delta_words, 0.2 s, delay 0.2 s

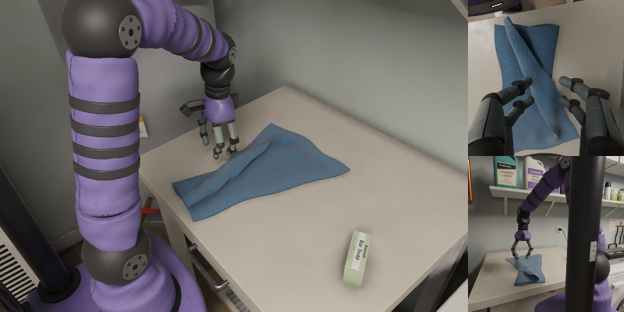R -92 579 750, -12 99 0, -47 -6 88, 41, tips 18 -29 147, 18 29 146, -18 29 146, -18 -29 146. Camera 1582, -6 63 77, 100 9 0

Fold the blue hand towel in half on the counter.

R right 62 down 1 away 78 tipaway 7 ccw 10 tipright 10 open 1t500500500i500500500m500500500r500500500
